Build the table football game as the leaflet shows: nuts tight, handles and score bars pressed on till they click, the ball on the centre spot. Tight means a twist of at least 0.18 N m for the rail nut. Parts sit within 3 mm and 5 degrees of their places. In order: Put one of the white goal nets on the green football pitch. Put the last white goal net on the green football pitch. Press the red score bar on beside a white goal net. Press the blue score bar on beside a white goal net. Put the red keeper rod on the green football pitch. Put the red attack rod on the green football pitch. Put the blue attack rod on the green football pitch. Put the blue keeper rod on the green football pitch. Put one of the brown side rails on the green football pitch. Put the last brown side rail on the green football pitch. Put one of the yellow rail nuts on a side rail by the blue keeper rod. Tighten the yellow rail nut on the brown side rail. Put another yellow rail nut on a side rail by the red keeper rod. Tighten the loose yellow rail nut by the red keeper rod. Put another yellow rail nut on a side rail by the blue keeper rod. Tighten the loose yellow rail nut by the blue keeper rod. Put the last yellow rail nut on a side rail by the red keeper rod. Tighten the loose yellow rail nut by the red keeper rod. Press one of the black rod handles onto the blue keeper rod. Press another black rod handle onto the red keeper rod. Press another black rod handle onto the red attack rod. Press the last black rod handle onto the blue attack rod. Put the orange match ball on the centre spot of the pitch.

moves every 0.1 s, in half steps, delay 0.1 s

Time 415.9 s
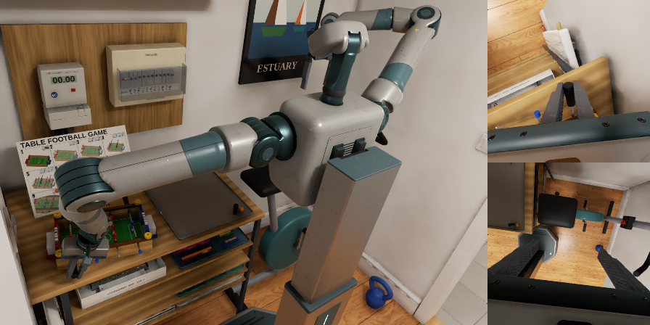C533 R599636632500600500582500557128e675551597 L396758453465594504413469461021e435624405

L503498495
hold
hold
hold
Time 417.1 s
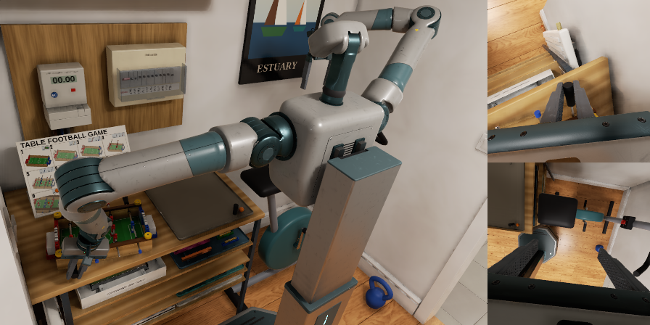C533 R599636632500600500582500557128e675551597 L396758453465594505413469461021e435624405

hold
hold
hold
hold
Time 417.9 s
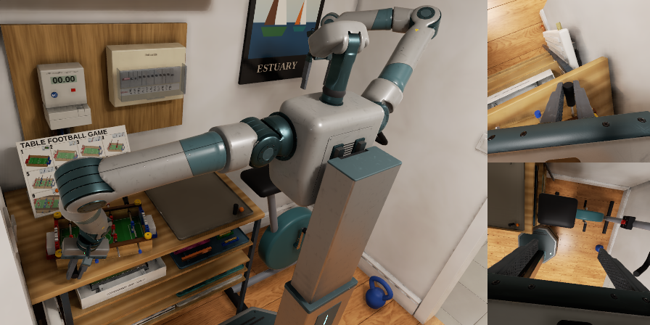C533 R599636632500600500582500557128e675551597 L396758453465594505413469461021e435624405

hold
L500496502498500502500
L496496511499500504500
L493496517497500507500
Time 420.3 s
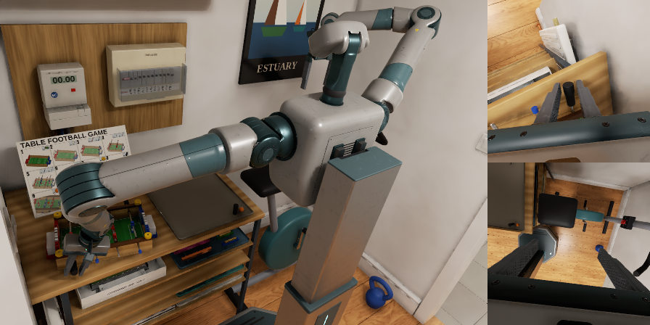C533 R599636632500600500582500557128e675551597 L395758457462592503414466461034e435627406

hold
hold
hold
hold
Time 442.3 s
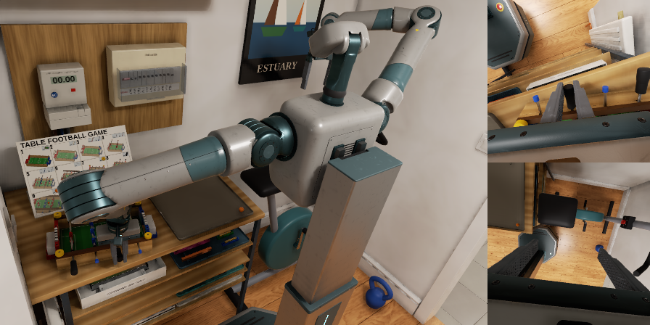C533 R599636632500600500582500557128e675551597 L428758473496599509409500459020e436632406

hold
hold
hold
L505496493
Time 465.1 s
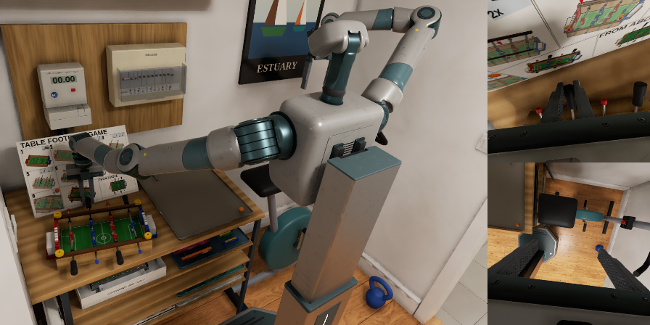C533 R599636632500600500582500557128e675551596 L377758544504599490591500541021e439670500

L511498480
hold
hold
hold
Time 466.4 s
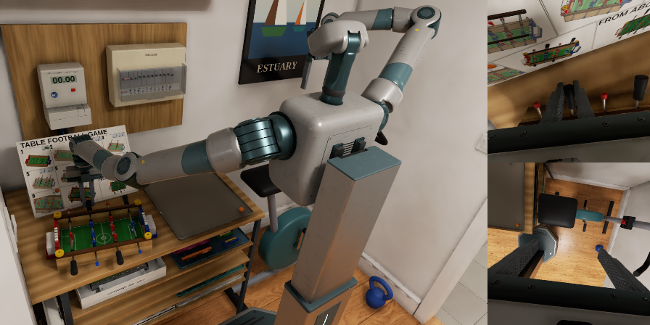C533 R599636632500600500582500557128e675551596 L378758541504599490591500540021e439674493

hold
hold
hold
L509496493
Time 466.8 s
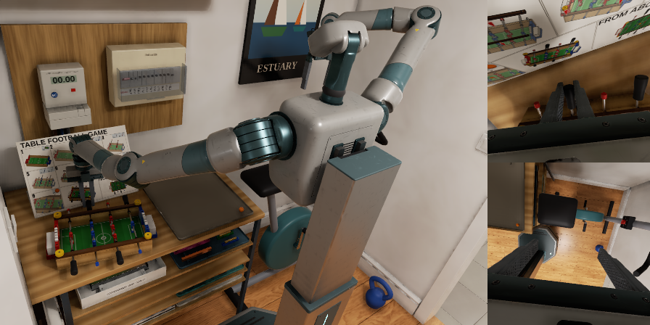C533 R599636632500600500582500557128e675551596 L378758541504599490591500540021e439674493

L512496484
L515496477
L516496475e495510466
L515496477e496506472
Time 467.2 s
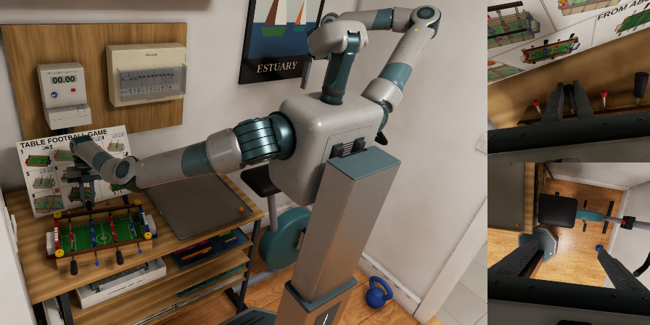C533 R599636632500600500582500557128e675551596 L379757540504599490592501540021e439676489

L514496484e497504482
Le499500496
hold
hold
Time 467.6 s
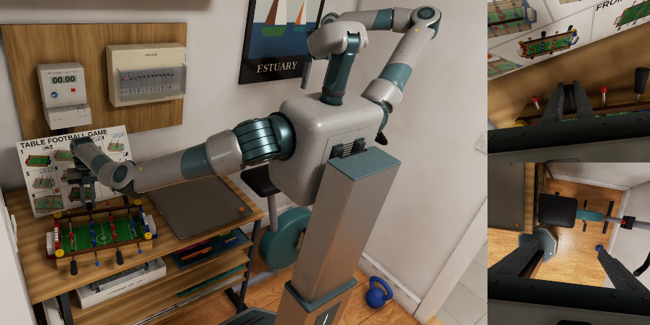C533 R599636632500600500582500557128e676552596 L380757538504600491592500540021e438677485

hold
hold
L501498506
L497498519
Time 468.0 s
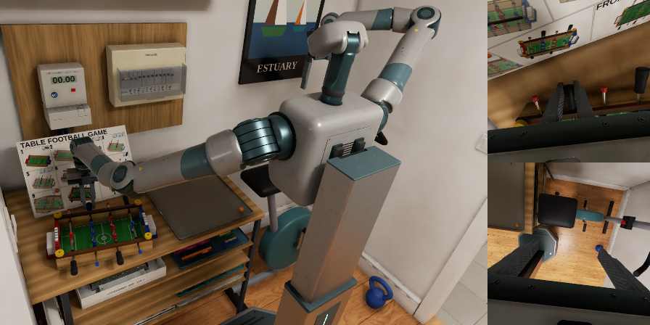C533 R599636632500600500582500557128e676552596 L380757538504599491592500540021e438677484

L491496532
L489496536500498500500
L490496530
L493496521
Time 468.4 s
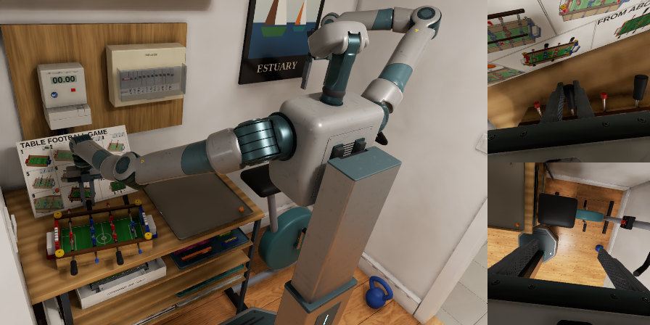C533 R599636632500600500582500557128e675552596 L378758542504599490592500540021e438674492

L498494512
hold
hold
hold
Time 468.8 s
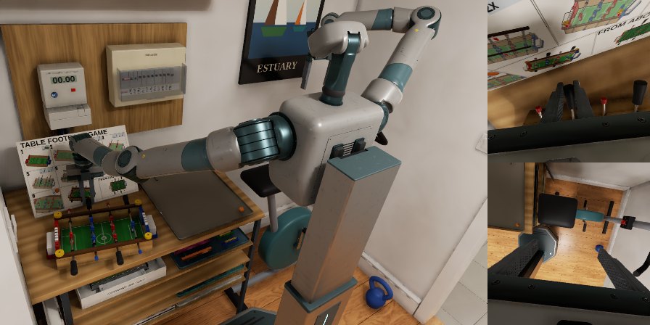C533 R599636632500600500582500557128e675552596 L377758544504599490592500540021e438671497

hold
hold
hold
hold
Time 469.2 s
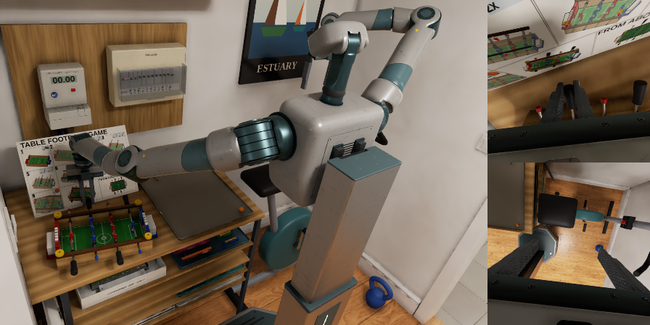C533 R599636632500600500582500557128e675552596 L377757544504599490592500540021e438671497

L507496495502498498500
L510496488503498493500
L513496482505498491500
L515496477504498489500
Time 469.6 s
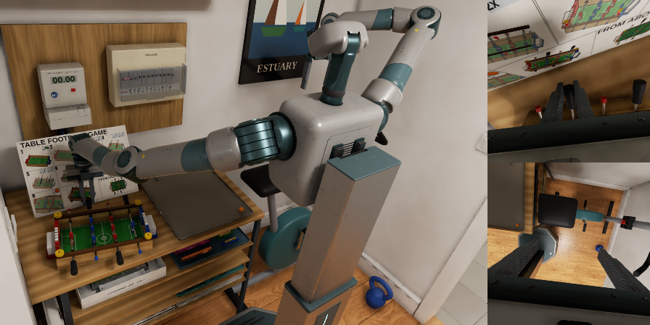C533 R599636632500600500582500557128e675552596 L378757543506599491592498540021e438671496

L513496482505498491500
hold
L507496493
L506498497500498500514
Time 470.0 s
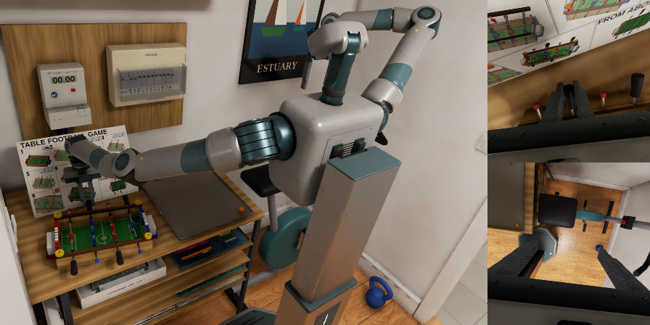C533 R599636632500600500582500557128e676552596 L379757541510599493591494540021e437672494

L506498497500498500513
hold
hold
L501496496
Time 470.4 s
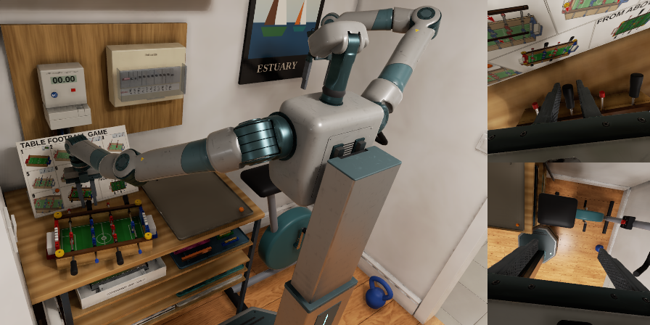C533 R599636632500600500582500557128e675552596 L379757541510599493591493541034e437672493

hold
hold
hold
L502482498
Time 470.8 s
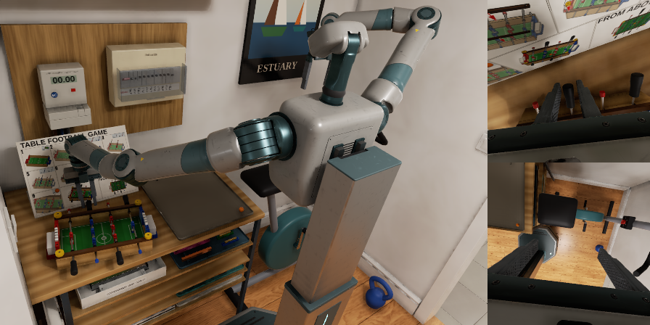C533 R599636632500600500582500557128e675552596 L379757541510599493591493541034e437672493

L501464496
L501446494
L505438493500502500500
L526442496502506500500
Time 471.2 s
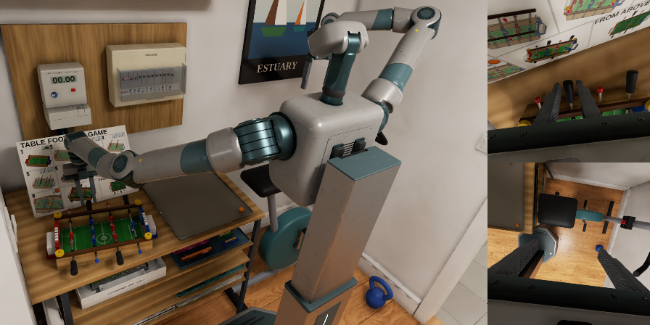C533 R599636632500600500582500557128e675552596 L379752541510599493591494541034e436672490

L554450496504512501500e507534438
L589464498509520503500
L616472502511526504500
L639482511513532504500
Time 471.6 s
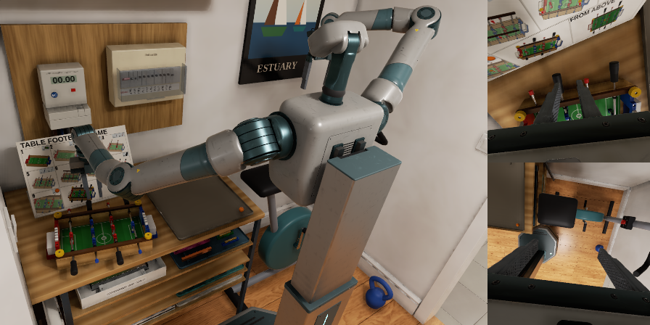C533 R599636632500600500582500557128e675551596 L388744541508600495594494534034e437676480

L654488517513536504503e522542420
L665494521514538502500e522534432
L670498524516540502500e524534444
L674502526516540500500e530538459
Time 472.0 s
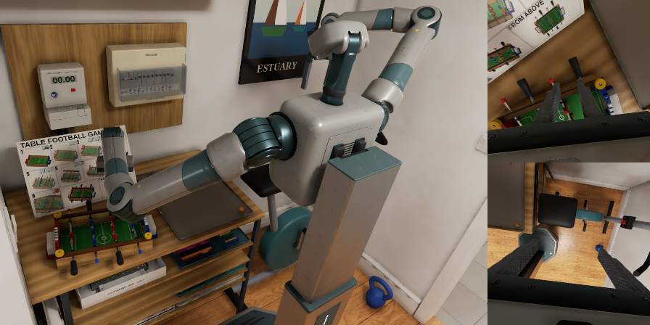C533 R599636632500600500582500557128e675551597 L408742543503600501599497517037e440684465

L672502526516540500500e534542472
L672504528516540498500e538542482
L673506530518540497500e539542492
L673508530517540495500e542544500
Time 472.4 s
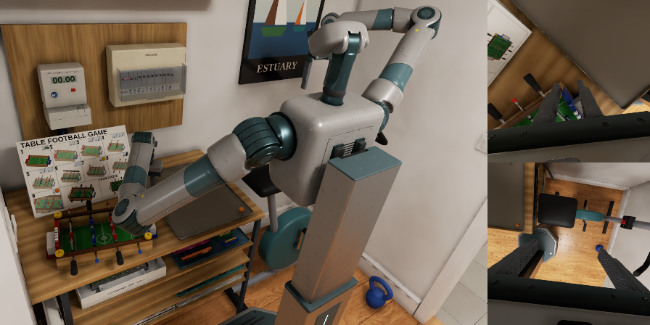C533 R599636632500600500582500557128e675552597 L439743548503599510600497491037e446690459

L673510530517540495500e543544505
L671510530517540495500e547544513
L671510530517540495500e549544519
L670512528517540493500e552546524
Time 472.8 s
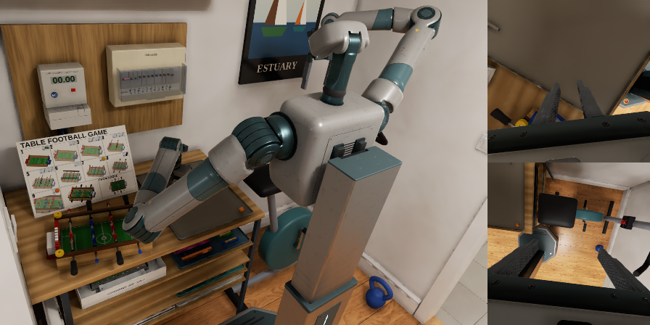C533 R599636632500600500582500557128e675551597 L467745554508598518595498469037e453698459

L670514528517540493500e555546528
L670516528515540492500e558546534
L672518528515540492500
L670520528515540492500
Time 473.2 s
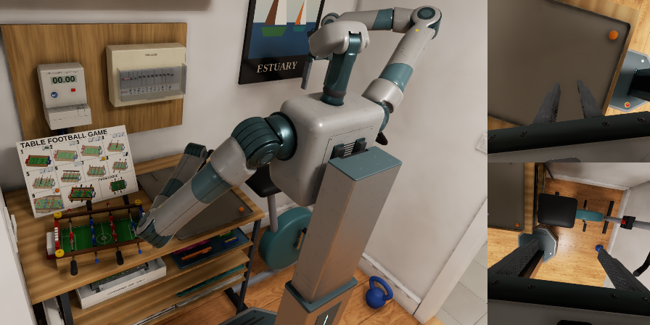C533 R599636632500600500582500557128e675552597 L495747559516596524585499448037e462705463

L668524529515540490500
L660528526515538490500
L649532524513536490500e566534532
L620532516511528490500
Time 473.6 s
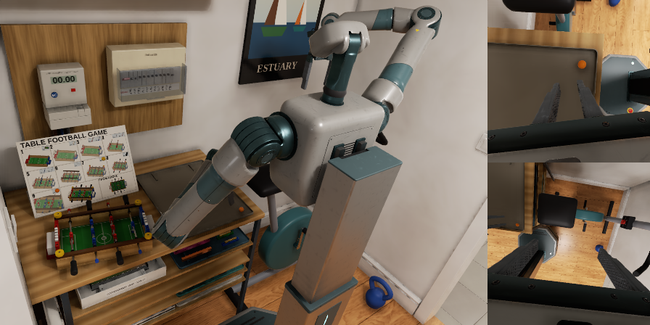C533 R599636632500600500582500557128e675551597 L522752564526593526572500430037e472712470

L582532510507520493500
L545524503
hold
L506504499
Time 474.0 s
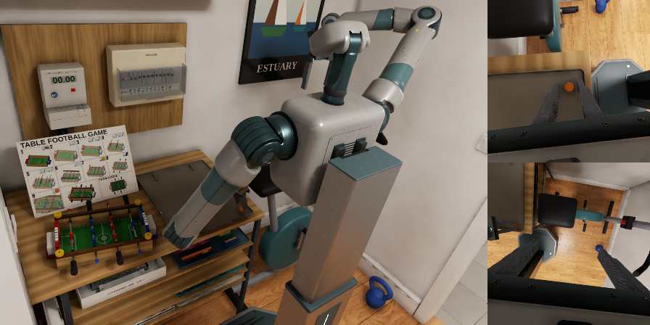C533 R599636632500600500582500557128e675551597 L536757566532591527564500423037e479715473

hold
hold
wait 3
L495500497
hold
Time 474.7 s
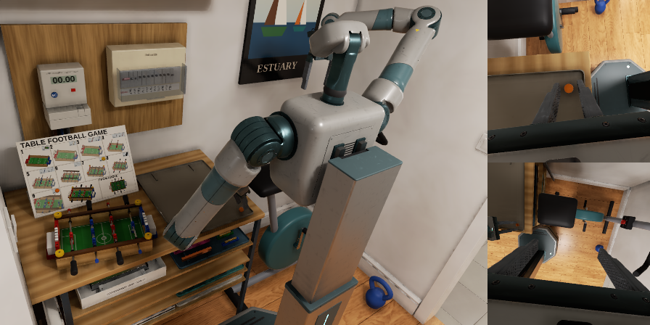C533 R599636632500600500582500557128e675551597 L536757566533591527563500423037e480716473

hold
hold
hold
L500506498
L502516500502500500500
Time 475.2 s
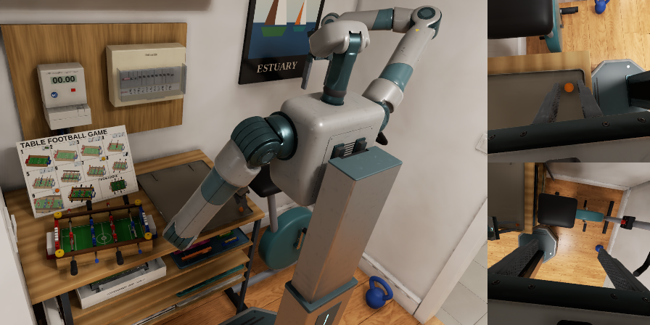C533 R599636632500600500582500557128e675551597 L536757566533591527563500423037e480715472

L502526500
L500532500
L500530498
L500524498
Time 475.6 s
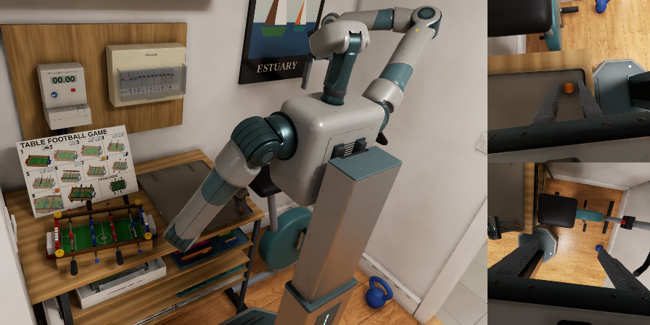C533 R599636632500600500582500557128e675551597 L536762566533590527563500423037e480716471

L500516498
hold
hold
L499498496500500500464
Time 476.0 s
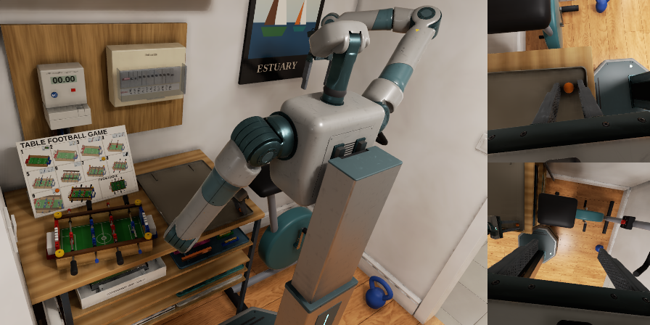C533 R599636632500600500582500557128e675551597 L536764566533590527563500423037e481716471

L499498496
hold
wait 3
L498482498
L491462495
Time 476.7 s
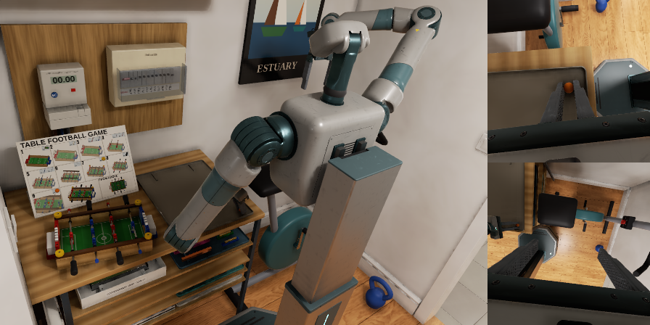C533 R599636632500600500582500557128e675551597 L536764566533590527563500423020e481716470

L465436483498502502500
L434418468497504505500
L399414451493506507500e419456484
L375420438491508509500e405444472
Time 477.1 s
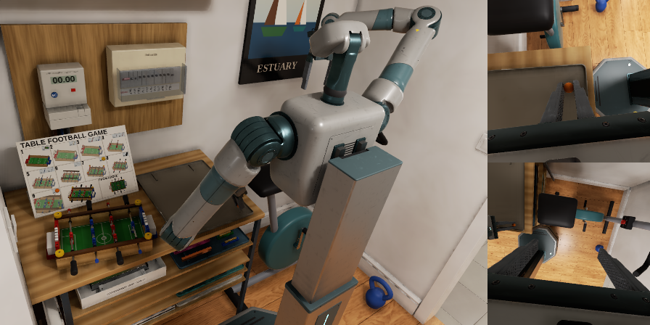C533 R599636632500600500582500557128e675551597 L532756564532591527563501422020e476714471

L358432431492510511500e399436459
L351440428492510511500e397426449
L347448426490510512500e402420440
L345454427490508512500e407416435
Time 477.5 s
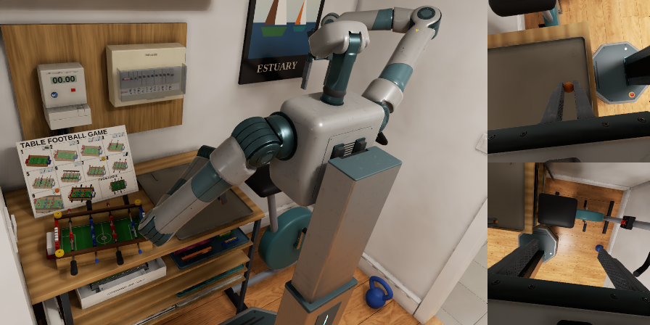C533 R599636632500600500582500557128e675552597 L513745556528593522560501420020e460704464

L343462425490508512500e416412430
L343466425492508511500e424410427
L341470425492510513500e434410425
L341474425492510513500
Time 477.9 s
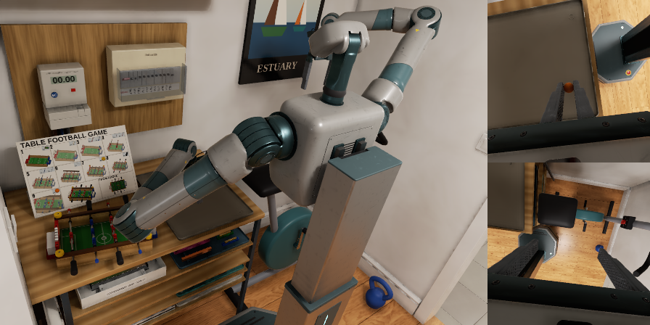C533 R599636632500600500582500557128e675551597 L488738544523596516556500417020e446690452

L341480425492510513500
L341486425492508513500
L341490425492508513500
L341496425492508515500
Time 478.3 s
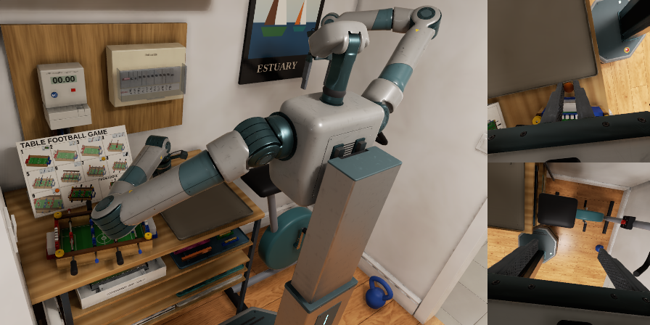C533 R599636632500600500582500557128e675552597 L461735532517598510551500414020e437675440

L341504425492510515500
L341512425492510515500
L343526425492508515500
L347540428494508515500
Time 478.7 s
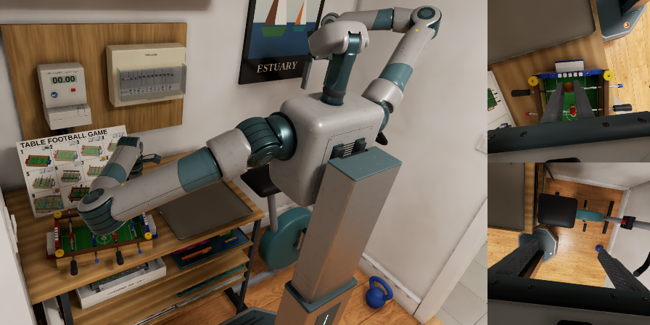C533 R599636632500600500582500557128e675552597 L432735519509599505546500411020e433663431

L365562436494508513500
L387578447496506513500
L426578465
L460566480499502506500
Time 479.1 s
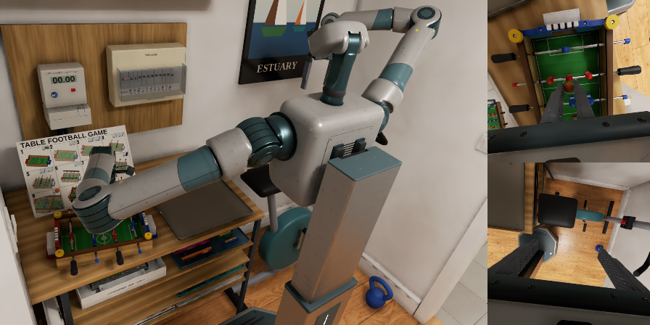C533 R599636632500600500582500557128e675552597 L409744508503600501542500409020e433660428

L485542492
hold
hold
L504500499
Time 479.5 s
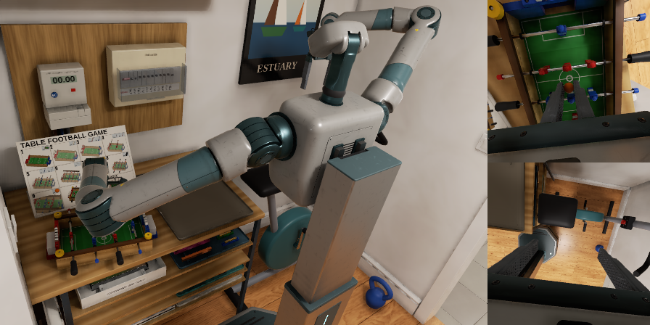C533 R599636632500600500582500557128e675552597 L403752506500600501541500409020e434663429

hold
hold
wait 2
L504498501
hold
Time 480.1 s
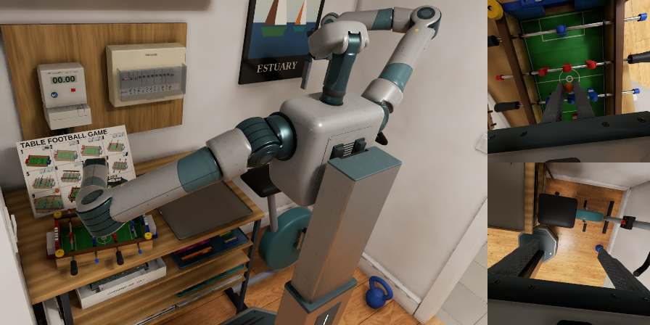C533 R599636632500600500582500557128e675551597 L403753506500600501541500409020e434663429

L504496501
hold
hold
hold
L504514497
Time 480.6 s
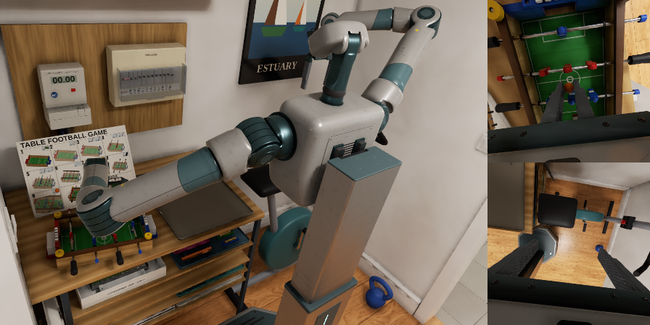C533 R599636632500600500582500557128e675551597 L404753506500600501541500409020e434663429

L505530495498502500500
L505546495
L503550495
L502544498500500502500e514530510
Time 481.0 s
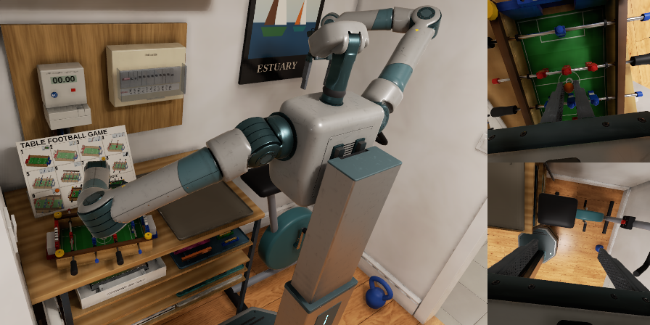C533 R599636632500600500582500557128e675552597 L404757506500600500540500408020e435665430

L504534497500500502514
L502518498500500502513
hold
hold
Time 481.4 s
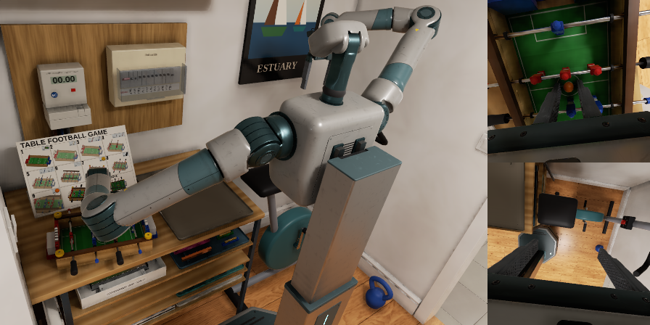C533 R599636632500600500582500557128e675551597 L404763505500600500540500408033e436669431

hold
hold
L502480500
L502456500
L500414500
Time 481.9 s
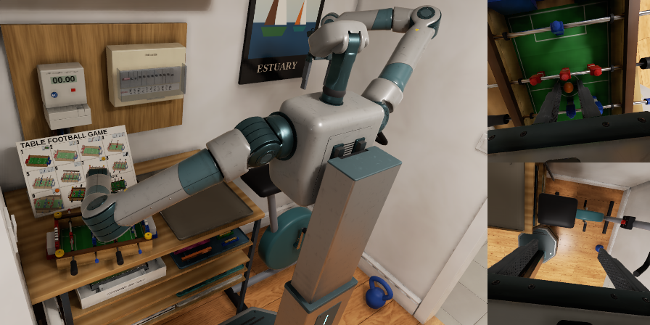C533 R599636632500600500582500557128e675551597 L404762505500600500540500408033e436669431

L502378498
L502352498
L502346498
L504372497
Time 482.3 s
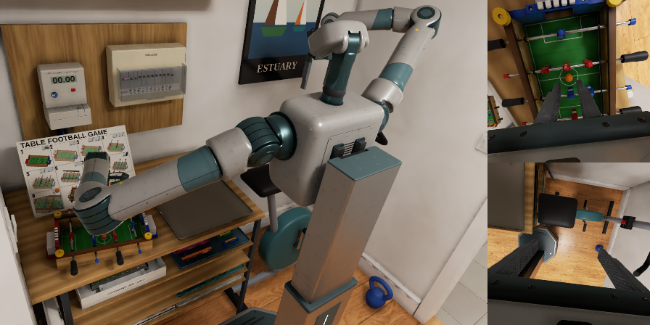C533 R599636632500600500582500557128e675551597 L404743505499600500540500408033e433660427

L504404497
L504446497
hold
hold
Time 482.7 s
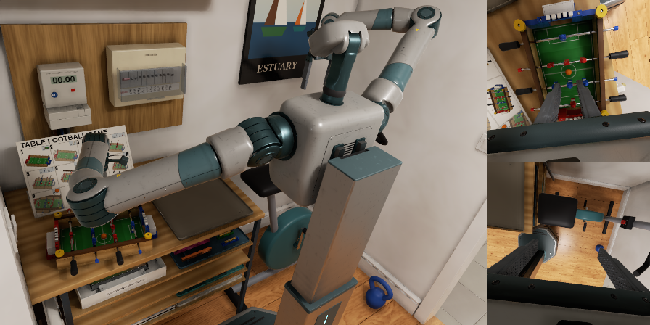C533 R599636632500600500582500557128e675551597 L404728505499600500540500408033e431652425

hold
hold
hold
hold
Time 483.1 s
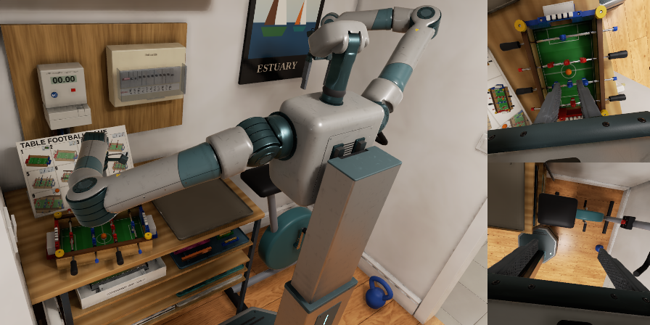C533 R599636632500600500582500557128e675551597 L404728505500600500540500408033e431651425

hold
hold
hold
hold
